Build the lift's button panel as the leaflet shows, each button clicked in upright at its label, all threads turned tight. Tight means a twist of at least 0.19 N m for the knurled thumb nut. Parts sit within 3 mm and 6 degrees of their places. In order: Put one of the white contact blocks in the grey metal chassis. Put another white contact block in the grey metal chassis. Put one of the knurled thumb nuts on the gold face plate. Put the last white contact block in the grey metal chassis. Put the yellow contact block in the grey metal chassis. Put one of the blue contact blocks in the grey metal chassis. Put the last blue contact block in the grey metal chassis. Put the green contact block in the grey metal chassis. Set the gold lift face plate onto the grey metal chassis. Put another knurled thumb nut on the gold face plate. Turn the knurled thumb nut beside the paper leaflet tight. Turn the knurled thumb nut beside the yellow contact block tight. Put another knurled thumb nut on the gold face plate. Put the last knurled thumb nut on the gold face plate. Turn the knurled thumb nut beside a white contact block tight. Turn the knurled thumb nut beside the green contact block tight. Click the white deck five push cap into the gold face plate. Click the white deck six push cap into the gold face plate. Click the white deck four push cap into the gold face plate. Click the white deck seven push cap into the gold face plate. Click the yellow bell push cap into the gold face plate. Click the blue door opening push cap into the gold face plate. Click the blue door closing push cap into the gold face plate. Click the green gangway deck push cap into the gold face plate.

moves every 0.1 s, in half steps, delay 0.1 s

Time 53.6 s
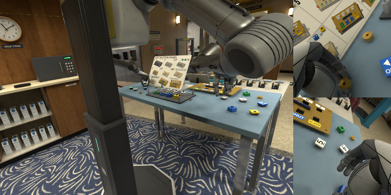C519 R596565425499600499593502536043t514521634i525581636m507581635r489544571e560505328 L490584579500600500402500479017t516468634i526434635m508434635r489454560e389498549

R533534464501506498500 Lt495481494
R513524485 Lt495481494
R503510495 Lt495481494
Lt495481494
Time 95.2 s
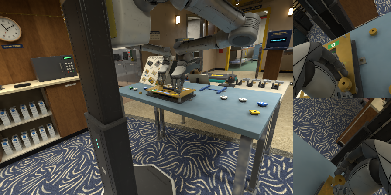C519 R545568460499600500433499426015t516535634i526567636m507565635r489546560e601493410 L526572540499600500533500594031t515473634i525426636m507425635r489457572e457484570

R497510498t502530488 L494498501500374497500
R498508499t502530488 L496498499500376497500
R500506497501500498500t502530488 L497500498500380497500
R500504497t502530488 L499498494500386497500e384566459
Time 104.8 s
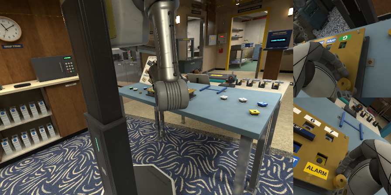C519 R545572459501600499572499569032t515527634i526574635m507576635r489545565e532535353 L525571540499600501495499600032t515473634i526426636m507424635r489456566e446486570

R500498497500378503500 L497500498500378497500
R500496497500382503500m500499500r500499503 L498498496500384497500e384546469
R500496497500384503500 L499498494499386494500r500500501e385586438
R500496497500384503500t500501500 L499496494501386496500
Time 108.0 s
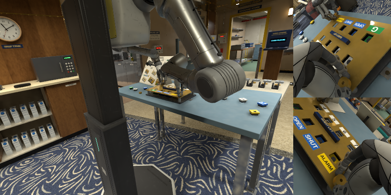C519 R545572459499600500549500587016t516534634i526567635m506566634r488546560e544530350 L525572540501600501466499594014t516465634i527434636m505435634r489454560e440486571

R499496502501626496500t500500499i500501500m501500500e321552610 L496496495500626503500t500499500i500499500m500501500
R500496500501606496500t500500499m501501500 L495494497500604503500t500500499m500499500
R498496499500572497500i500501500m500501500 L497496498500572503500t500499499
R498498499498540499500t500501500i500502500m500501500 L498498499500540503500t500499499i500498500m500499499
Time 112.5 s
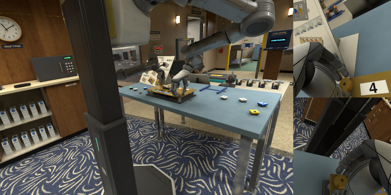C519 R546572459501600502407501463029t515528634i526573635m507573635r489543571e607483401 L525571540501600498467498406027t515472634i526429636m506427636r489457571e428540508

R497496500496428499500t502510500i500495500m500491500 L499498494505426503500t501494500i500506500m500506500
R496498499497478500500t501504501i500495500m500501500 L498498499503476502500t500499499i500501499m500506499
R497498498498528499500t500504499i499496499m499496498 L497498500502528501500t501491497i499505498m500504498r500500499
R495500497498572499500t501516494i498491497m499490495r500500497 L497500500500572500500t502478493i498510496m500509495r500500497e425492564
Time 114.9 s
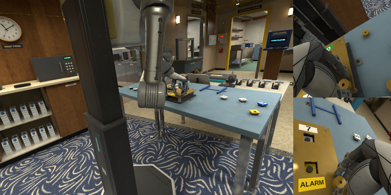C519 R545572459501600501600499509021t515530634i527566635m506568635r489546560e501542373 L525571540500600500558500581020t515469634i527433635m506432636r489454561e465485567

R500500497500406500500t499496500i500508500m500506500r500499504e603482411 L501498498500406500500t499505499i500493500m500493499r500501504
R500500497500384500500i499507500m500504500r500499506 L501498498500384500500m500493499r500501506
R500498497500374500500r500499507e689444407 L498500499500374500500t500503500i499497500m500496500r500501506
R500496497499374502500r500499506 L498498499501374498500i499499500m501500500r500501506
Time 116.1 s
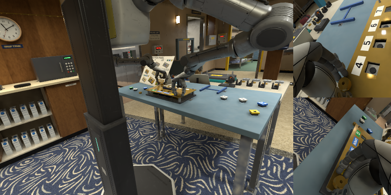C519 R545572459502600501425501566031t515527634i526574635m506574635r489543571e596495366 L525572540499600498401498488030t515473634i526426635m506426635r489456571e413514548

R504498498496378502500 L498498499504376498500
R500496497496376502500 L498498499503374500500
R498496499496374502500t501504500i500498501m500497500 L500498497504372501500t500498500i500503500m500503500e611568358
R496496499497372500500t501508500i500494500m500493500 L500496497503372502500t501495500i500507500m500506500
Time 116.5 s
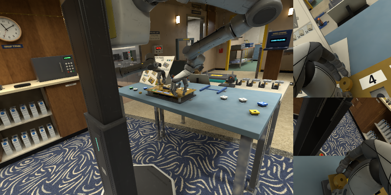C519 R546572459501600501401501487031t515527634i526574635m506574635r489543571e610474401 L525572540500600498445498417030t515473634i526426635m506426635r489456571e422537515

R496496499496390499500t502510500i500491500m500490500 L501496496503390502500t501492500i500510500m500509500
R496496499496424499500t501505500i500494500m500495500 L499496494503424502500t501491501i500505500m500504500e587508444
R497496500497458500500t500502499i500499500m500499499 L498498496504456501500t500503500i500500499m500504500
R498498499498482499500t501514496i499495498m500494497r500500499 L497498498t500495498i499505498m500503498
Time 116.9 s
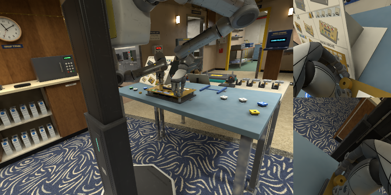C519 R546572459500600501430501428019t516533635i526568636m506568636r489543571e606472424 L526571540500600499508499400019t515468635i526432636m506432636r489456571e443543495

Rt503526490i498489495m500488494r500500497 L498498499502494501500t502483494i498512497m500509496r500500497
R497498498t504533486i497484494m499483492 Lt503471489i497517494m499514493
Rt504532487r500500497 Lt503470488i497517494m499515493r500500497
R498498496500514500500t503528489i498486496m500485494r500500497 L497496500500514500500t503470488i497518494r500500497
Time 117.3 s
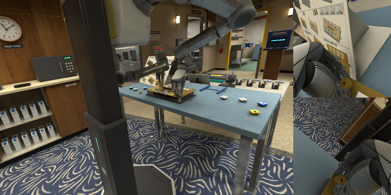C519 R546572460501600500433501425016t516535634i525568635m506568635r489543568e605472427 L525572540500600500513500401016t516467634i526434635m506435634r489456568e446543494

R496498495500540500500t503530487i498485495r500500497 L499496502500540500500t503470488m500513494r500500497
R495498497500572500500t503529488i498487495m500486494r500500497 L499498502500574500500t502473490i497516495m500511496r500500497e425492560
R495498497502602501500t503531487i498487495m499485493r500501497 L499498502500602497500t503471489i497516494m500511495r500499497
R495498497502620501500t503532486i498487495m499484492r500501497 L500498500500620497500t503469487i497517493r500499497e385460617
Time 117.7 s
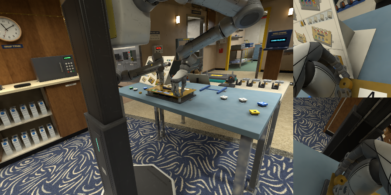C519 R546572459501600500412501453016t516535634i525566635m507568635r489543564e607473419 L525572540499600500477500403016t516467634i526434636m506436635r489456565e438543499

R496498499502626501500t503532486m499484493r500501497 L498498499498626499500t503469487r500499497
R497498500502626501500t503532487r500501498 L500498497498626499500t503469487e414416652
R496498502504622501500t503531487r500501499e459580326 L500496497497622498500t502470488m500512494r500499498
R496498502504620501500t503532487r500502499 L500496497497620498500t502470488
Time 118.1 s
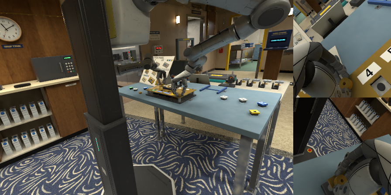C519 R545572459501600498407502538016t516535634i526566635m506568635r489545561e609477392 L526572540499600501411499455015t516466634i526434636m506435635r489455561e417532525

R496496502506618499500t503532486 L499498494496618499500t502470488r500499499
R498498503506616499500t503532486i498488496 L498498496496616499500t502470488
R499496504506616499500t503532486 L495496497496614499500t502470488e571356624
R500496503504616498500t503533486i498489496 L494498498497612500500t502470488m500511495
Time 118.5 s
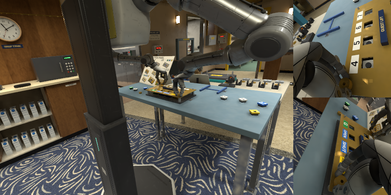C519 R545572459499600499464501593015t516534634i526565634m506567635r489547560e589502359 L526572540500600501407499536015t516466634i525434635m506436635r489454560e417505557

R502496501502616497500t503533486 L494498498497612500500t502470488e606418558
R503496502502616497500t503533486 L494496498496614502500t502470488i497518493
R503498502501620496500t503532486 L495496497498620503500t502471488i497519493m500513494
R504498501501622496500t502528489i498490496m500487494 L495496497498624503500t501475491i498516494m500511495
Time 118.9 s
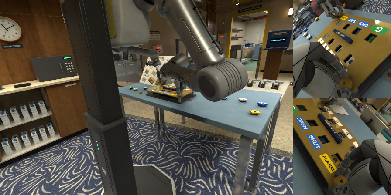C519 R545572459498600500544500590016t516534634i526565635m506567635r489547560e550527349 L526572540501600501460500592016t516466634i525433636m506435635r489454560e436487570

R504496501500626497500t501512497i499496499m500494498e302568595 L494496498499626504500t500489497i499507498m500505498
R504496498500626497500t500501500i500501500m500501500 L492496497499624504500t500500499i500499500m499500500
R502496497498600496500t500501500e378524605 L494496498502600504500t500500499m500499500
R498498499497564498500t500502499i500502500m500502500 L496496499502566504500i500499500
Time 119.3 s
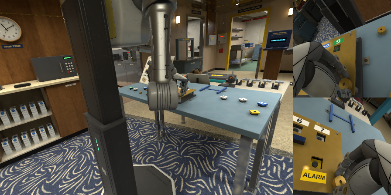C519 R546572459500600501598500518020t515531635i526566635m506567635r489547560e504542370 L525572540501600499550500587019t515469634i526433636m506433635r489454560e462486567

R497500500498510499500t500501499i500501500m500502500 L498498499503512502500t500499500i500498500m500499500
R497500498498462499500t500500499i500502500m500503500 L501498498502462501500t500501500i500497500m500499499
R498498496500418497500t499495499i500506500m500506500r500499502e601488417 L500498500502420501500t499505500i500494500m500494499r500501502e438504515
R498500496500390500500i500506500r500499505 L498500499500392500500m501493499r500501506
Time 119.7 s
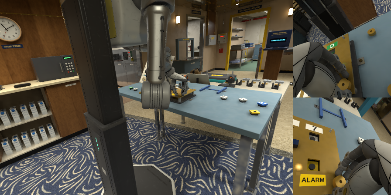C519 R545572459501600500597499526023t515530634i526568635m506570635r489547560e504541370 L525571540500600500543500590023t515470634i526430636m506431635r489454560e463486567

R500500497500376500500i500504501m500503500r500499506e689450401 L500498497500376500500t500503501m501495500r500502508
R500498497500374503500t500500501r500499506 L500498497500372500500m501499501r500502507
R500496497500376503500r500499505e719404452 L498498499501374498500r500501505
R500496497500380503500t500501500i499500500r500498504 L498498499500380497500t500499500m500501500e385532479
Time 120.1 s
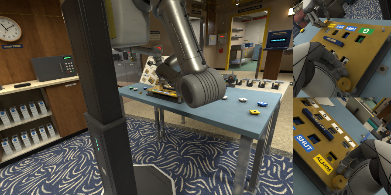C519 R545572459501600499544500590031t515526634i526574636m506574635r489545568e538533351 L525572541498600501461498592032t515474634i526426636m507425635r489456569e442487570

R500498497500382503500 L498496496498384496500e384568452
R500498497500384503500 L497498493499386494500r500500501
R500498497499384504500r500500501 L497498493501384496500
R501498498498386503500 L499498494502384497500e440642367
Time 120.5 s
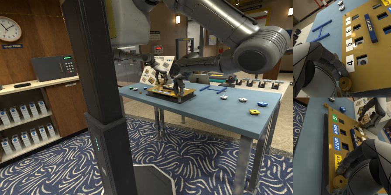C519 R545572459502600500464500593031t515527634i525574635m506574635r489543571e579510353 L525572540498600499407498535031t515473634i526426636m507426635r489456571e420498562

R504498498498386503500 L500498500502382497500
R504498498498386503500i501501500e605360680 L500498500504382498500
R505498496496386502500 L498498499504382498500
R502498497496380499500e531418680 L498498499503378500500
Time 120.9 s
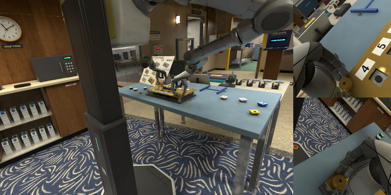C519 R545572459501600501408501539031t515527634i526574635m506574635r489543571e606482382 L525572540499600499410499457031t515473634i526426636m507426635r489456571e414525535

R500496497496376499500t500501500i500499500m501499500 L497498498503374500500t500498500i500503500m500501500
R496496499496372502500t501504500i500495500m501495500 L498496496504370501500t501495500i500506500m500505500e620554370
R496496499496378502500t501508500i500491500m500492500 L498498496503376502500t501492500i500509500m500508500
R497496500496406499500t502510500i500490500m500490500 L500498497503406502500t502490500i500506500m500510500
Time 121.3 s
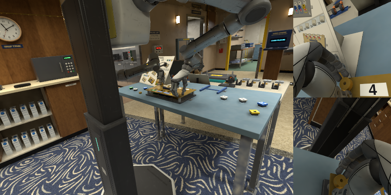C519 R546572459500600502411501455025t515530634i526571635m507571635r489543571e609471414 L525571540501600499475499403024t515470634i526430636m507429635r489456571e431541505

R497498500497444498500t500502499i499499499m500499499 L498498496503444502500t500501500i500504500m500505500
R497498498498498499500t501513495i498495497m500495496r500500498 L497498500503498502500t500494498i499505498m500503498
R498500496498546499500t502524491i498488495m499489494r500500497e513500460 L497500500502544501500t502482493i498511496m499509495r500500497e455496539
R496498495500586500500t503528489i498485495m499486494r500500497 L497498500500584500500t503470488i497515494m499513493
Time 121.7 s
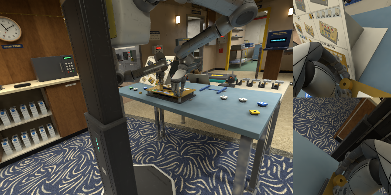C519 R546572460501600501425501434018t516534633i525568635m507568634r489543570e606471426 L526572540499600500500500400018t515468634i526434636m507433635r489456571e444543495

R496498495500612500500t502527489m499487495r500500497 L497498500498610499500t504467486i497516494m499514493r500500497e388472605
R498498496502624501500t503529489i497485495m499487495r500500497 L497496500500624497500t503468487r500500497
R497498498502626501500t503529489r500500497 L497496500500626497500t503469487m500513494r500500497e399428644
R496498499503622502500t502528489r500500497 L497496500498622499500t503469487r500500497
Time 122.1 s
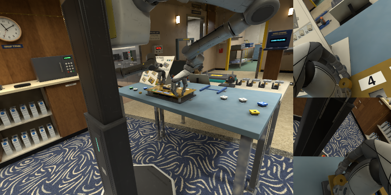C519 R546572459502600500400502506016t516535633i525568635m506567634r489543566e610472405 L526572540499600500430499429015t516466634i526435635m506435634r489456567e424538514

R496498499503618502500t502528489r500501497e446602321 L498496499497618498500t503469488r500499497
R496496499503616502500t502529488r500501497 L498496499497616498500t503470488r500499497
R496498499504614501500t502529488m501489495 L498496496497614498500t503469487r500499497
R496498502506616499500t502529488r500501498 L497496498496614499500t503469487
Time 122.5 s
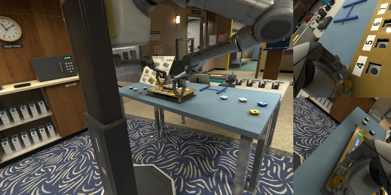C519 R545572459500600498437501577016t516534634i525567635m506566634r489544562e601489372 L526572540499600502400499505015t516466634i526435635m506434634r489455563e413517544

R497496500504616498500t502530488 L496496499496612499500t503469487r500499498e582362615
R497496500504618498500t502530487i498487495m499490495r500501499 L496496499497612500500t503469487
R497496500502616497500t502530487r500502499 L496496499497612500500t503470488r500499499
R499496502502616497500t502530488 L497496498496614502500t502470488
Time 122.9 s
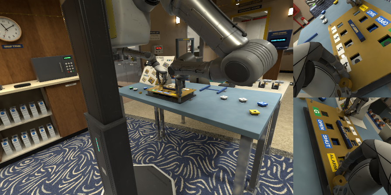C519 R545572459499600499512501599016t516534633i525567635m507566634r489546561e569517350 L525572540500600502433499575015t516465634i526434635m506434635r489454560e427490568

R499496502501622496500t501529488i498486495m500489495 L497496498498620503500t502470488i496517494r500499500
R500496503501626496500t501520493i499491497m500493497e295582575 L495496497499624502500t501480493i498511496m500509496
R502496501500628497500t500505499i500498500m500498500r500499500 L495496497499626502500t500495499i500503499m500502499r500501500
R500496500500616497500t500501500i500501500m500501500e345540613 L495496497500616503500t500500499i500499500m500499500r500501500
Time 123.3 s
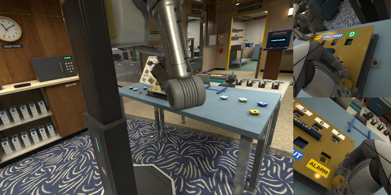C519 R545572459499600500583500556017t516533634i525567635m507566634r489547560e527537356 L526572540501600500512500599016t516466634i526435635m506434635r489453560e450486570

R498496499500586497500t500501499i500502500 L496496499500586503500t500500499
R498498499500552497500i500502500m500502500 L498496499500552503500i500498500
R498498499498526499500t500501499i500502500 L500498497502524501500t500499500i500498500m500499500
Rt500499499i500504500m499504499 L501498496t500501500i500496500m500497500
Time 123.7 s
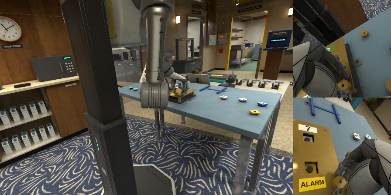C519 R545572459500600501600500506021t515530634i525568635m507568635r489546560e503542373 L525571541500600499561501579020t515469634i526433635m506432635r489454560e465485567

Rt500497500i500505500m500506500r500499504 Lt499504500i500493500m500493500r500501504
Rt499496501r500499506 Lt499505500r500502506
Rt500498501r500499506 Lm500497500r500502508
R501500498500498500500m500501501r500499506 Lt500501500r500501506
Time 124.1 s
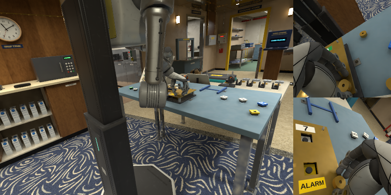C519 R545572459500600500600500504030t515527634i525573635m507574635r489545565e502542375 L525571540500600500562500578031t515473634i526426635m506425635r489456565e466485567

R498500499500480500500r500499505 L501498498500482500500t500499500r500500504
R497498498501454498500e556494449 L501498498500458500500i499500500r500500502
R498498496501420498500 L500498500500428500500
R501498496500394500500e646466398 L498498499500404500500r500500501
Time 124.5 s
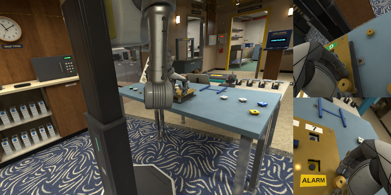C519 R545572460501600500597499525031t515527634i525574635m506574635r489544571e507542370 L525571540500600500546500589031t515473634i526426635m506425635r489457571e464486567

R499498494499378502500 L498498499500390500500
R500498497500374503500e705424420 L498498499501386498500e391500511
R500498497500374503500 L496500499501386498500
R500496497500374503500e724380485 L496500499501386498500
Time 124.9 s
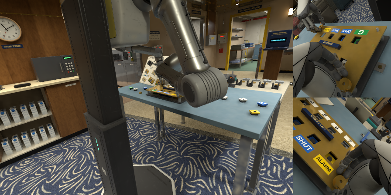C519 R545572459502600499545500589031t515527634i525574635m506574635r489544571e540532352 L525571540499600501472499596031t515473634i525426635m506425635r489457571e445487570

R500496497500374503500 L496500499500386497500
R501496498500378503500r500499501 L498498496499390494500e397558458
R501496498499382504500 L499496492499396494500
R502496497499388504500 L497498493501398496500
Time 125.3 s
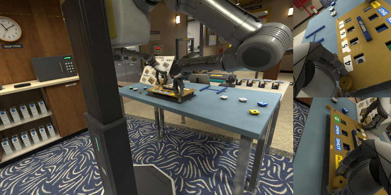C519 R545572459502600500451501587030t515527634i525574635m506574635r489543571e590501360 L525572540498600499409499540031t515473634i525426635m506425635r489457571e420496563

R504496498498390503500 L498498496502400497500t500498500i500502500m501503500
R503496500498392503500e597358685 L497500498504398498500t501495500i500506500m501506500
R503496500496390502500e561376696 L498498499504402498500t501492500i500509500m500509500
R501498498496384502500 L498498499503424500500t502490500m500505500
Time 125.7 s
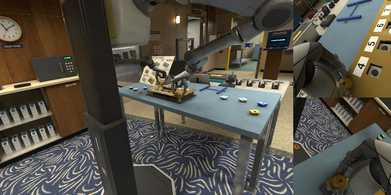C519 R546572459502600501407501538030t515527634i525574635m506574635r489543572e608480384 L525571540499600499402499480024t515470634i525430635m507429635r489457571e413515547

R498496499496378499500t500501500m500498500 L497498498503454500500t500500499i500501499m500501499
R494496501496374499500t501505500i500497500m500495500 L498500499503500500500t501489496i499505497m499507496r500500498
R494496501494378501500t501508500i500493500m500492500 L500500500503542500500t502478491i498512495m499513494r500500497
R496496502494406501500t502510501i500490501m500495500 L500498500502580501500t503472489i498515495m499515493r500500497
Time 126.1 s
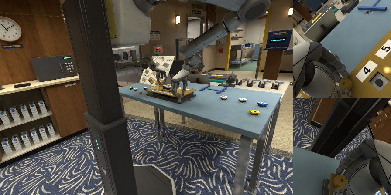C519 R546572459501600502411502455025t515530634i525572635m506571635r489543572e610467417 L525572540500600499408500461018t516466633i526433635m506432635r489457570e414526534

R497498500496446499500t500501499i500502500m500499499 L500498497500602500500t502473489i498513496m500514494r500500497
R500500497498500499500t501512495i499498498m500494496r500501498 L500498497498612499500t502473489i498513496r500500497
R499500494500544500500t502523490i498492495m500489494r500500497e512500462 L500496497498614499500t502473489r500500497e567352626
R499500492500584500500t502525490i498488496m500489495r500500497 L498496499497612500500t502473489r500499497
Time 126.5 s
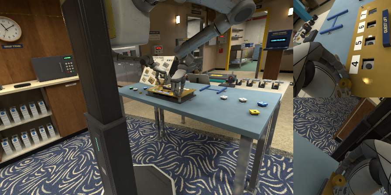C519 R545572460501600500424501434018t516534633i525569635m506568634r489544570e606468428 L525572540500600501405500530016t516465633i526434635m507432634r489456566e416505556

R497498493500608500500t502526489i498488496m500489495r500500497 L497498500499610502500t502472489r500499497e608396569
R497498493502618501500t502526489r500500497 L497496500499608502500t502472489r500499497
R496498495503620500500t502527489i498486495m499487495r500500497 L498496496497610500500t502473489i497514495m499515494r500499497
R493498495502618501500t502527490i498486496r500500497e491560337 L498496496497608500500t502473489
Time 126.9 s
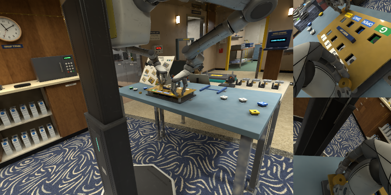C519 R546572460501600500400501502016t516536633i525569634m507567634r489543566e611468409 L525572540500600501452499588016t516465633i526434635m507432635r489455562e435484571

R492496497503614502500t502527490r500501497e458602318 L498496496497604500500t502473489i497513495r500499499
R492498497504612501500t502528489m500490496r500501497 L500496497499602502500t501486496i499507498m500507497
R494498498504610501500t503530488i498488496r500501497 L501496496499600502500t500500501i501500500m501500500r500501501
R494498501504612501500t503530488r500501498e372634362 L499496494500594503500t500501500i500499500r500501501
